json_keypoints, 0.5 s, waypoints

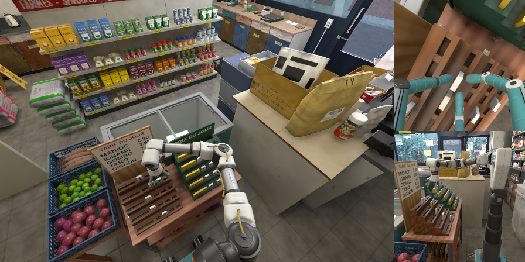R 547 -61 216, 12 -1 -99, -99 0 -12, 28, tips 0 -21 200, 18 10 199, -18 11 200. Base. Camera 47 -46 1186, 56 -33 -76, -51 -86 0
{"arm": {"points": [532.5, -60.3, 334.8, 571.4, -61.2, 218.7, 523.6, -61.1, 212.7], "thumb": [0.0, -20.6, 199.9], "index": [17.8, 9.9, 199.2], "middle": [-17.6, 10.6, 199.6]}, "base": [0.0, 0.0, 0.000]}

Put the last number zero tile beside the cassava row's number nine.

{"arm": {"points": [531.3, -53.7, 297.5, 570.6, -53.5, 181.6, 523.0, -53.4, 175.4], "thumb": [0.0, -21.3, 199.3], "index": [18.0, 10.6, 199.8], "middle": [-17.4, 10.9, 199.8]}, "base": [0.0, -0.1, 0.000]}
